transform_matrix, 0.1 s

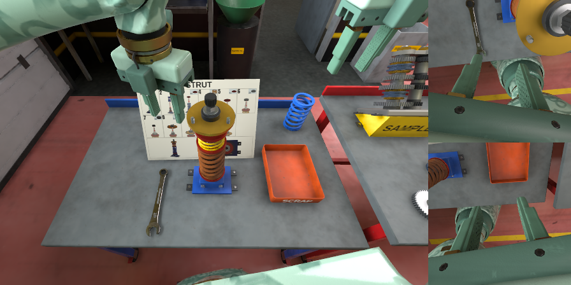R 415 -307 459, 0 0 -100, -2 -100 0, 45. L 428 30 386, 0 0 -100, -51 -86 0, 45. Base. Head -10 53. Camera 147 -13 644, 59 -10 -80, -17 -98 0
right matrix: 1.000 -0.024 0.004 0.415 -0.024 -1.000 0.000 -0.307 0.004 0.000 -1.000 0.459; gripper: 0.045
left matrix: 0.861 -0.508 0.001 0.428 -0.508 -0.861 -0.003 0.030 0.003 0.002 -1.000 0.386; gripper: 0.045
base: 0.000 0.000 0.000
head: -0.176 0.924

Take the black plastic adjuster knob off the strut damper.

right matrix: 0.999 -0.054 0.004 0.424 -0.054 -0.999 0.000 -0.252 0.004 0.000 -1.000 0.451; gripper: 0.038
left matrix: 0.712 -0.702 0.002 0.436 -0.702 -0.712 0.001 0.042 0.000 -0.002 -1.000 0.350
head: -0.173 0.926
